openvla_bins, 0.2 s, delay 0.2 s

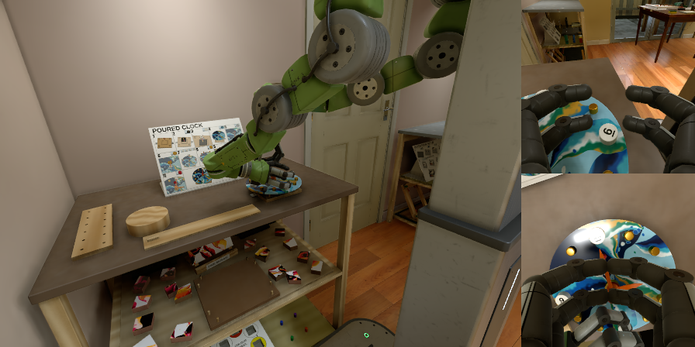R 29 -35 909, 2 90 43, 96 -14 23, 0, tips 18 -7 130, 18 6 130, -18 6 130, -18 -7 130. L 103 9 807, 94 15 30, 24 32 -91, 32, tips 18 24 131, 18 -24 131, -18 -24 130, -18 24 131. Base. Camera 1211, -5 -94 -34

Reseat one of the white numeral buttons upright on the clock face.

130 129 126 128 128 128 0 128 128 128 128 128 128 128 128 128 128 128 128 128 131 129 128 126 127 62 128 127 128 128 128 128 128 129 128 128 127 128 128 128 128
